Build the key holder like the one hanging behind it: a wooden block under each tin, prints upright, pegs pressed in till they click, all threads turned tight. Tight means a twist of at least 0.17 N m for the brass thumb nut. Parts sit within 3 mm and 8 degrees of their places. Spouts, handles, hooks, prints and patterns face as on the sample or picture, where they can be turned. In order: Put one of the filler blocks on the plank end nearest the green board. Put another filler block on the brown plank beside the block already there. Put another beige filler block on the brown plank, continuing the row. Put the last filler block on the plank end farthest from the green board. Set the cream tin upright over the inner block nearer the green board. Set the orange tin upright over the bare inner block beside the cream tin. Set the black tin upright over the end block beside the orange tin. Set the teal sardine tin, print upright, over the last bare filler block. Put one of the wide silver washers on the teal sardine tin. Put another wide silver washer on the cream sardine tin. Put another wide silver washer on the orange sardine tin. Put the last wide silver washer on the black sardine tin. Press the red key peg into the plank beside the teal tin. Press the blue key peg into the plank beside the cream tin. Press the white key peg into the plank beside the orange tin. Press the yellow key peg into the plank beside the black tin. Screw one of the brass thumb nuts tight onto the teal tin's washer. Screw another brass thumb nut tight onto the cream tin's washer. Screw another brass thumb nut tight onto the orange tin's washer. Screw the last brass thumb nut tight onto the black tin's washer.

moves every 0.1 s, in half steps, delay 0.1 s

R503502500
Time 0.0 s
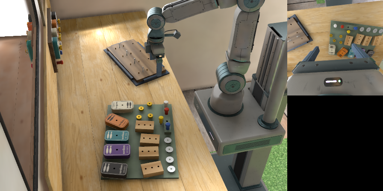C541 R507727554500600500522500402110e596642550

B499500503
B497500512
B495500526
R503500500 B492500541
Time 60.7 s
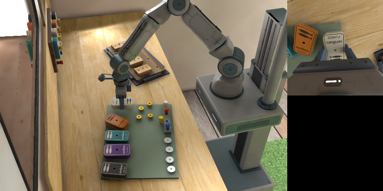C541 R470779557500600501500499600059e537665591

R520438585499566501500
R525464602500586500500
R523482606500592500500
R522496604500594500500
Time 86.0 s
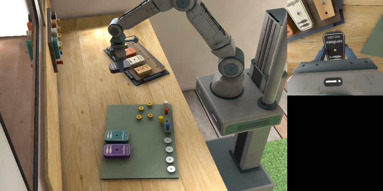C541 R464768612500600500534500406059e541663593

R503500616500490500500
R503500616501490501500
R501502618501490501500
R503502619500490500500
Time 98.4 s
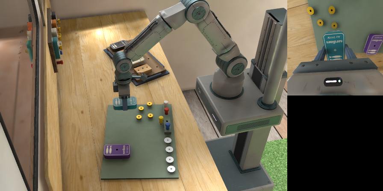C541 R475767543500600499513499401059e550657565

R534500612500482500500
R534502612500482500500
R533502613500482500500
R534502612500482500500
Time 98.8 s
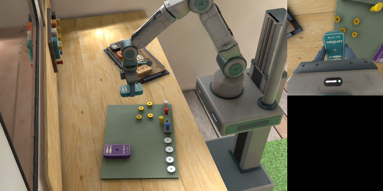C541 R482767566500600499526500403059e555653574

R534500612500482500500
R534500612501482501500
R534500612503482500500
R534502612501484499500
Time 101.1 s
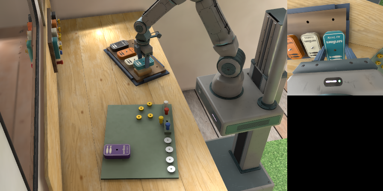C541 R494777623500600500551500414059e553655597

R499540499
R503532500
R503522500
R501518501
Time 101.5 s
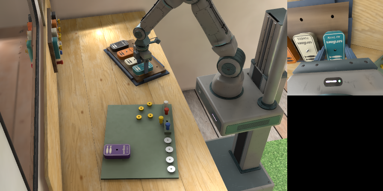C541 R493783623500600500551500414059e549658598

R501516501
R503512500
R503504500
hold
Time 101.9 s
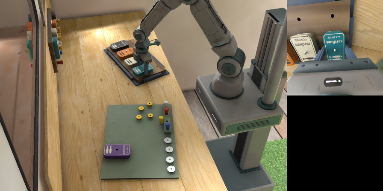C541 R493785623500600500551500414059e548659599

hold
R501502501500500500513
hold
hold
hold
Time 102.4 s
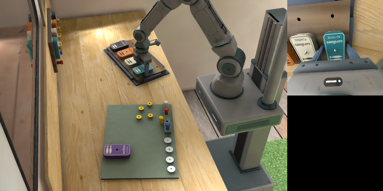C541 R493786623500600500551500414072e548659599

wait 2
R503478500
R503456497
R508436485
R512434465
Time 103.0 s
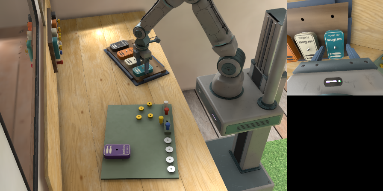C541 R493778622500600500551500414072e553656596

R517444433
R523462406500498500497
R527482389500496500500
R527494387500496500497
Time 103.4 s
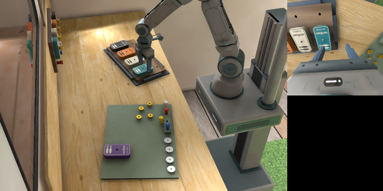C541 R497769605500600500552500415069e563649587

R528500388
R528502388500496500497
R528502385
R527502387499496499497
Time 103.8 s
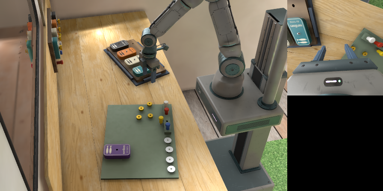C541 R503769581500600501554501416063e568647580

R527502387499496499500
R528500388499496501497
R527500387499496501500
R528500388500496500497
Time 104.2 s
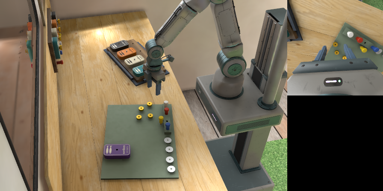C541 R508769558499600500557501418057e571646574

R527502387500496500500
R527502387500496500497
R527502387499496499500
R527502387497496500497
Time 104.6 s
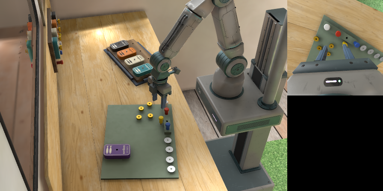C541 R513769535500600501559501419051e570647567

R527502389499496501500
R527502389500496500497
R525510396500496500500
R522520408
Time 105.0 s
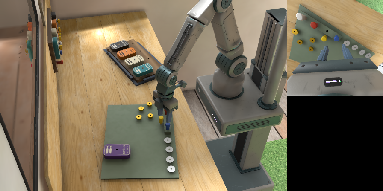C541 R518770512500600501561500421045e567650558

R516530437
R509532465
R503522489
hold
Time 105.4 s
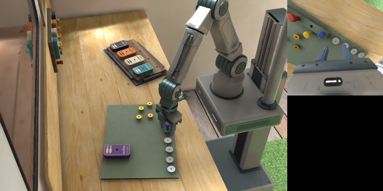C541 R521775503500600500561500421045e563653552

hold
hold
R503502500
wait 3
R503516500
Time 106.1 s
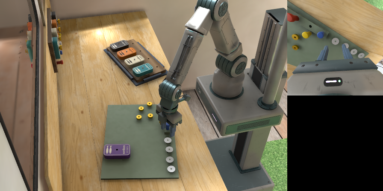C541 R521775503500600500561500421045e563653552

R504532499
R504550499
R503554500
R503546500
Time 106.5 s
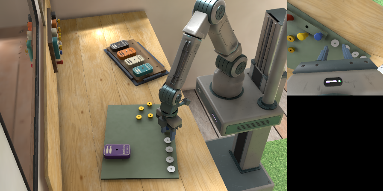C541 R521784503500600500561500421045e559656548

R501532501
R501522501
R501518501
R503512500
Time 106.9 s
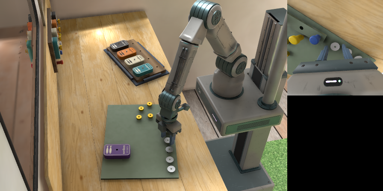C541 R521789503500600500561500421045e557658545

hold
hold
R503500500500498500483
hold
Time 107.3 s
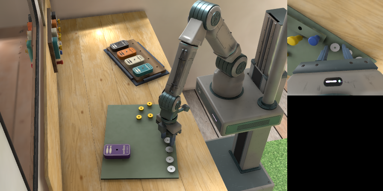C541 R521789503500600500562500421033e556659545

hold
R501500501500500500497
hold
hold
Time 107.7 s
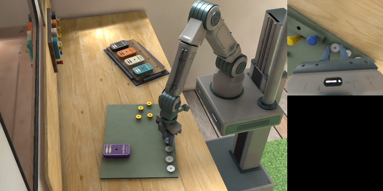C541 R521789503500600500562500422029e556659545

R503480500499500501496
R503454503500500500509
R501424516500502500500
R496410531
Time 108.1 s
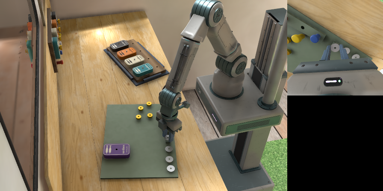C541 R521781504500600500562500421029e561655550

R493418561
R489440589500502500500
R483468607
R482486614500504500500
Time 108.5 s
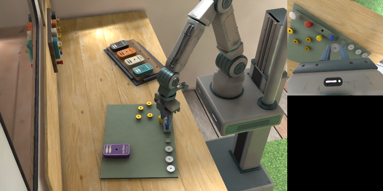C541 R518768520500600499561500421029e570648562

R480498615
R481500617501504499500
R481502617501504499500
R481500617500504500500
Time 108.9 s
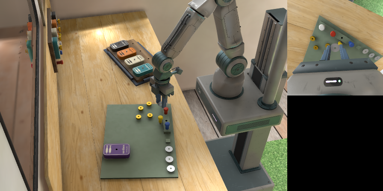C541 R513767543500600500559499419029e574646570

R481502617501504501500
R480502615501504501500
R480502615500504500500
R480500618500504500500
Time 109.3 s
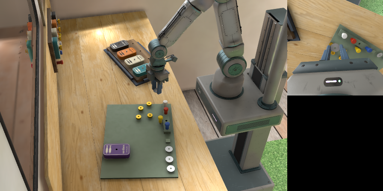C541 R509767567500600499556500417029e574645576

R480500618500506500500
R480500615
R480502615503504500500
R481502617503504500500
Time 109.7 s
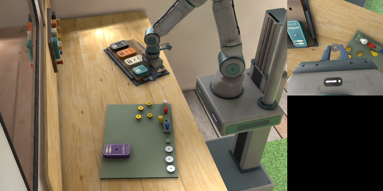C541 R504767590500600500554500416029e570646582

R483502615500504500500
R482500614
R482502611501502501500
R484506601501502501500
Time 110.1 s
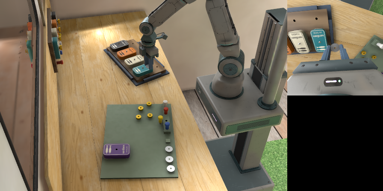C541 R500767614500600500552500415029e564649589

R488512576
R493516549500502500500
R497512524
hold
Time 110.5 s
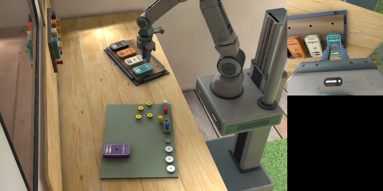C541 R498770625500600500551500414029e559652595

hold
hold
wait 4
R492514494500500500506
R481526488
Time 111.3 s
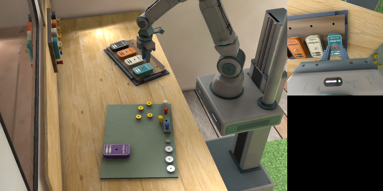C541 R497770625500600500551500414029e559652595

R478538488
R483540491
R493534495
R499526499
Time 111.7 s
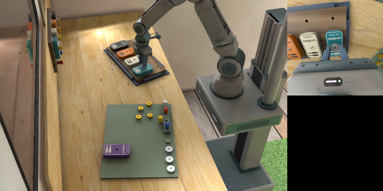C541 R493778623500600500551500414029e552656596

R503520500
R504516502
R503512500
hold
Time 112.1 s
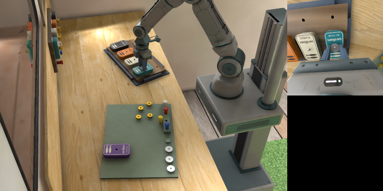C541 R493780623500600500551500414029e551657596

hold
R503502500500500500515
hold
hold
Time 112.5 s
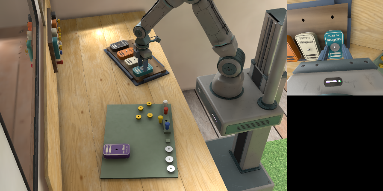C541 R493780623500600500551500414044e551657596

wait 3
R501482501
R503460500
R505450487
R510456469
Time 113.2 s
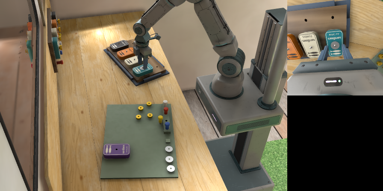C541 R494774622500600500551500414044e555654595

R516470437
R522480408
R525490391
R526496385
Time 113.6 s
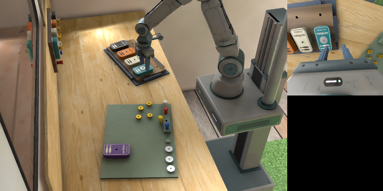C541 R497769605500600500551500414044e562650587

R528500385
R527500384
R527502384
R526502385
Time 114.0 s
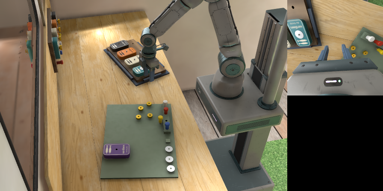C541 R502769581500600500551500414044e568647579

R527502387
R526500385
R526500385
R526502385
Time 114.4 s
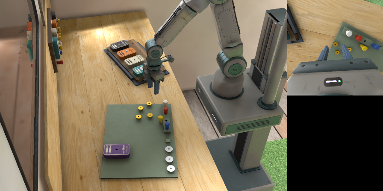C541 R507769558500600500551500414044e571646573

R527502387
R526502385
R526500385
R526500385
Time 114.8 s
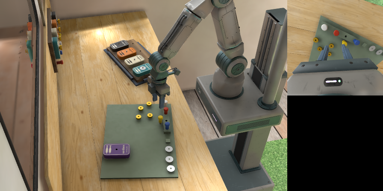C541 R512769534500600500551500414044e570647566

R526500385
R526502385
R526502385
R525504388
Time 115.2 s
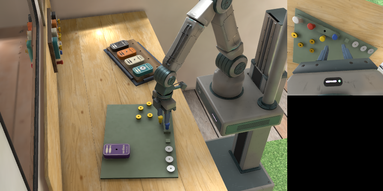C541 R518769511500600500551500414044e568650557

R524510395
R520520406
R516530434
R510532464
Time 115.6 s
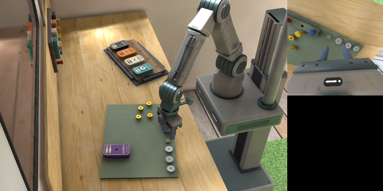C541 R522773492500600500551500414044e564655546

R505522487
hold
hold
hold
hold
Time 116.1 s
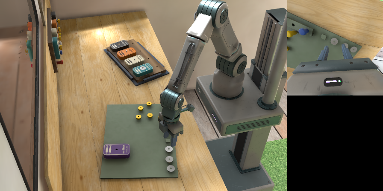C541 R522775490500600500551500414044e563656544

R501516504501486501500
R500534506501474501500
R498550504500478500500
R499554501
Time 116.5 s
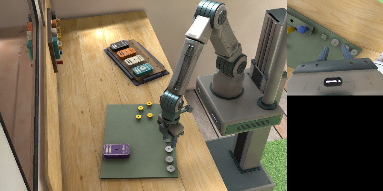C541 R521781491500600500561500421044e560658542

R501546501500498500500
R503534500
R503522500
R501516501
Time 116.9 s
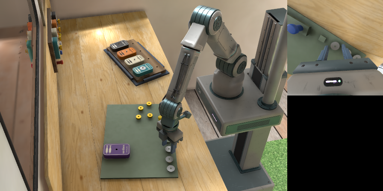C541 R521788491500600500562500421044e557661539

R501510501
hold
R503502500
R503502500500500500484
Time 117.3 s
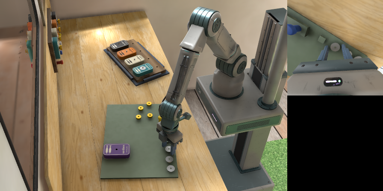C541 R521789491500600500562500421044e556662538

hold
hold
hold
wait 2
R501478501
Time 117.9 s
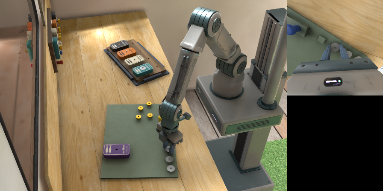C541 R521790491500600500562500421029e556662538

R503452503
R501424513
R497412530
R490420560
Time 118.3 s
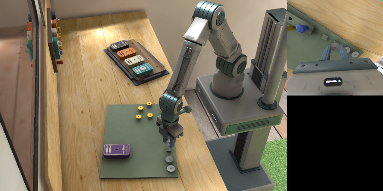C541 R521776493500600500562500421029e562656546

R484440587500502500500
R481468604500504500500
R479486611
R479498614500502500500
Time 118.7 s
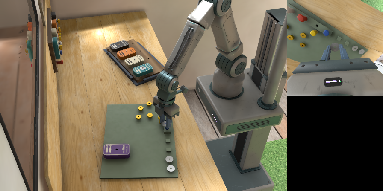C541 R517767513500600500560500420029e568649559

R477500615500502500500
R477502615500504500500
R476502614
R476502614
